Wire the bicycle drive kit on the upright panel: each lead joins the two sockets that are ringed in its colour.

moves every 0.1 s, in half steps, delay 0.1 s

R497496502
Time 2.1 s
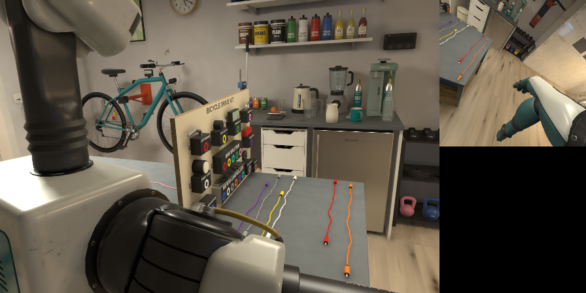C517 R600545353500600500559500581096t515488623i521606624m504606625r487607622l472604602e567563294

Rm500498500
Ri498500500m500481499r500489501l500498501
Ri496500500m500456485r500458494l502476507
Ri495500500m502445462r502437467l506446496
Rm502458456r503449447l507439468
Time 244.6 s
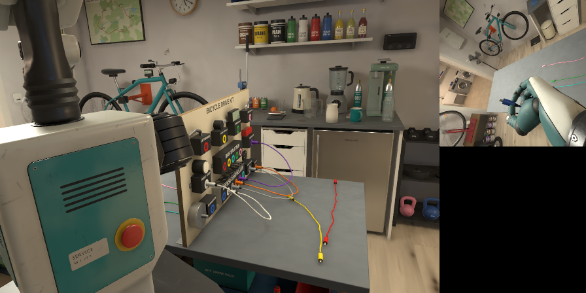C517 R363515498407527526535540584001t518534606i518556608m506545563r490543556l478542551e402566434

hold
hold
B498499501
B493497502
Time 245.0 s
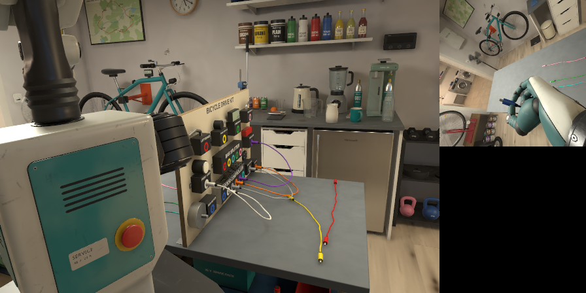C517 R363515498407527526535540584001t518534606i518556608m506545563r490543556l478542551e402566434

B487495504
B482492506
B477490508
B471487510
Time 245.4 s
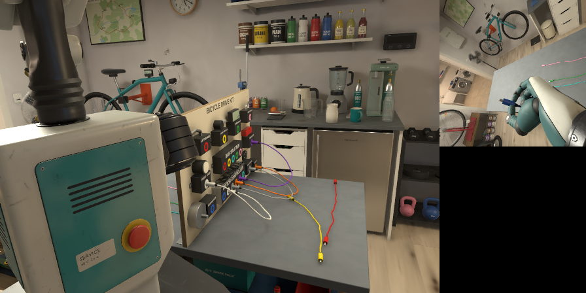C517 R366515496407527525535540585001t518534606i518556608m506545563r490543556l478542551e406566432

B466486511
B462484513
B458482514
B453479516
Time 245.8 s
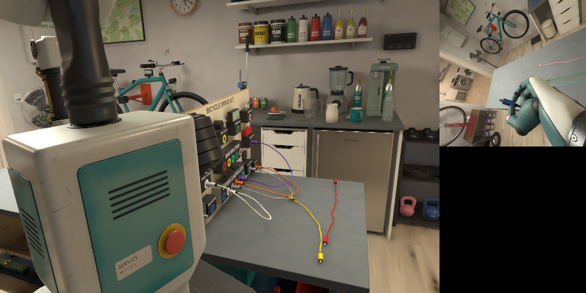C517 R375515488406527522532540586001t518534606i518556608m506545563r490543556l478542551e417566425

B449478517
B446476518
R504496495 B444475519
B442474520
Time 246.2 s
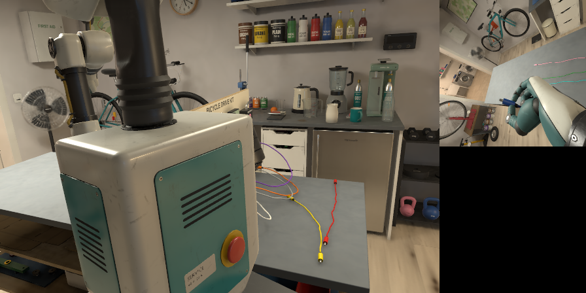C517 R390515476405527518528540587001t518534606i518556608m506545563r490543556l478542551e434566416

B439473521
B438473521
B437472521
B437472521
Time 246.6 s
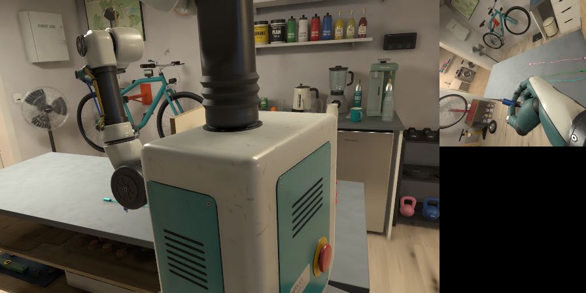C517 R408515464404527512523540589001t518534606i518556608m506545563r490543556l478542551e456566406

B436471522
B437472522
B437472521
B439473520
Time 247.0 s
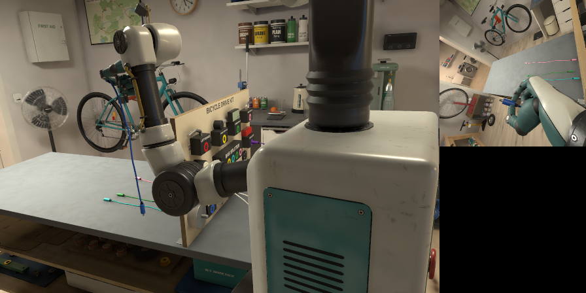C517 R428515451404527506517540590001t518534606i518556608m506545563r490543556l478542551e480566397

B442474520
B444475520
B446476518
B449478517
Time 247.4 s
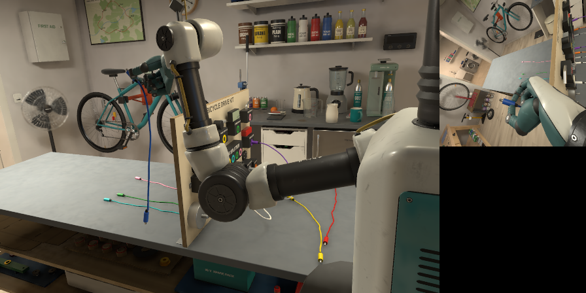C517 R448515441404527501512540591001t518534606i518556608m506545563r490543556l478542551e502566389

B453480516
B457481515
B462483513
B466485511
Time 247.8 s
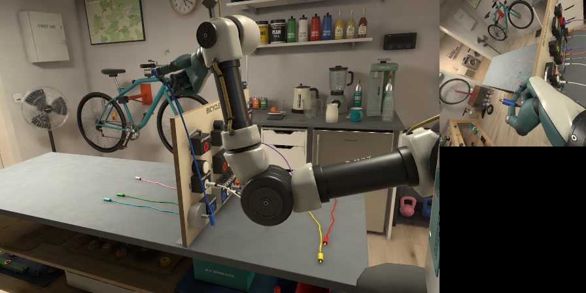C517 R464515433404527496508540591001t518534606i518556608m506545563r490543556l478542551e520566384

B471488510
B476490508
B481492506
B487494504
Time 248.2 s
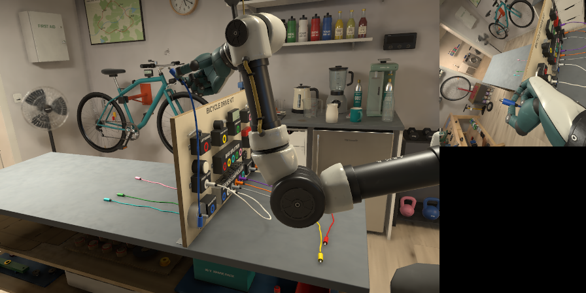C517 R475515429404527493505540591001t518534606i518556608m506545563r490543556l478542551e532566381

B492497503
hold
hold
hold
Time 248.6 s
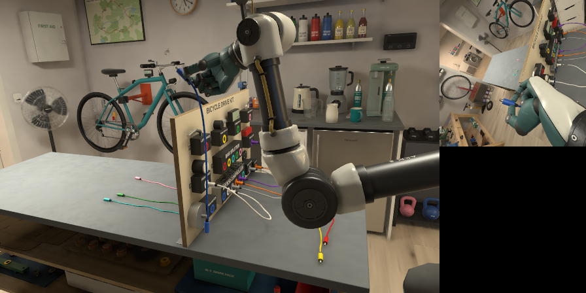C517 R478515427404527493504540591001t518534606i518556608m506545563r490543556l478542551e536566380

hold
hold
hold
hold
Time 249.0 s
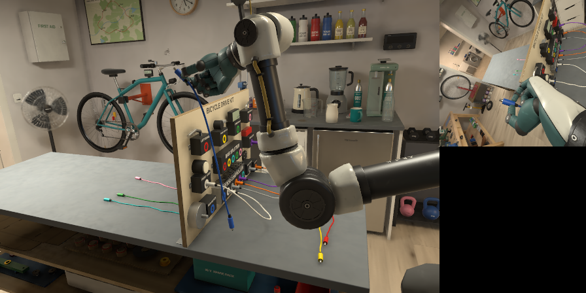C517 R477515427404527493504540591001t518534606i518556608m506545563r490543556l478542551e536566381

hold
hold
R515500505504504500500
R529506513508508498500
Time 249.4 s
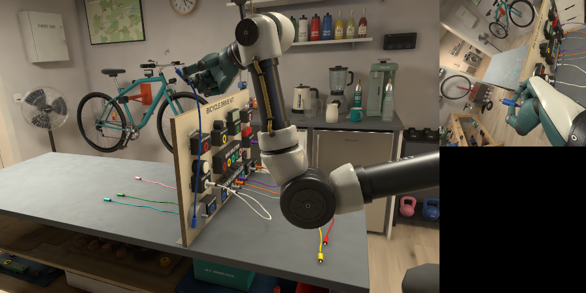C517 R477515427404527493504540592001t518534606i518556608m506545563r490543556l478542551e536566381

R543510521512510497500
R549512524516512495500
R563516528519516493500
R577518531521520492500
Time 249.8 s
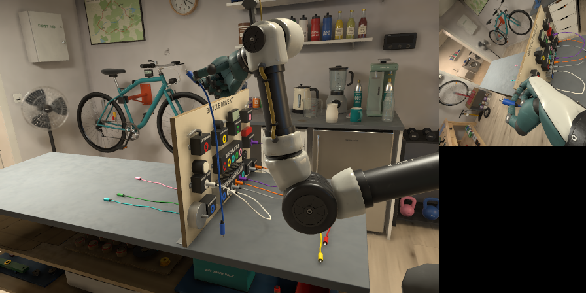C517 R484517432404529500510533594001t518534606i518556608m506545563r490543556l478542551e538570381

R591522532524522490500
R601524533525524487500t501506497i501494496
R607526531524526486500t501507497i502493496
R611526529523526484500t501508496i502492496
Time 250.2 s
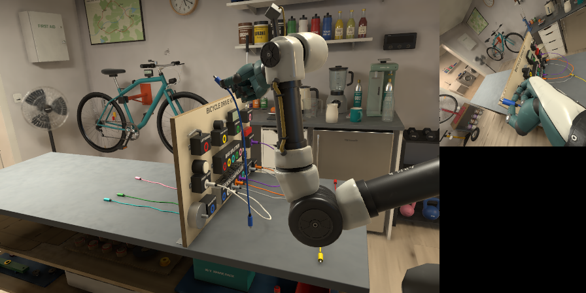C517 R501522440408533519526517595001t518534606i519556608m506545563r490543556l478542551e541578383

R610528525522526482500t501509495i502491495
R608530524521526480500t501510495i501490494
R607534522520526479500t501511495i501489494
R600542524516526476500
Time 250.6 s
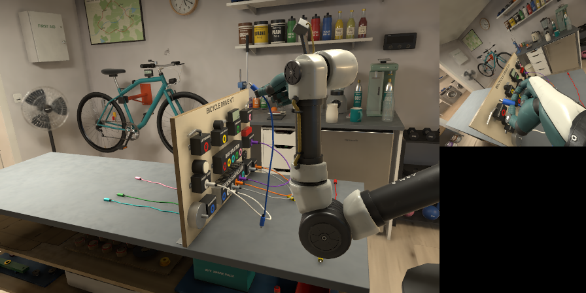C517 R523529446417539540543499590001t518535606i519556608m506545563r490543556l478542551e548588387

R581560526510524473500t502511495i502490494
R553578531502520473500
R516594535494514474500
R489602537487508478500t501507497i501493496
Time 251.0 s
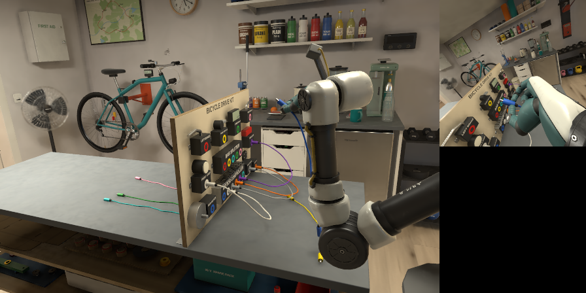C517 R540541453432548555555484582001t518535606i519556608m506545563r490543556l478542551e562600394

R471604538482502478500t501505498i500495497
R466602541481500481500i501495497
R466600544480498482500
R467600550481498484500
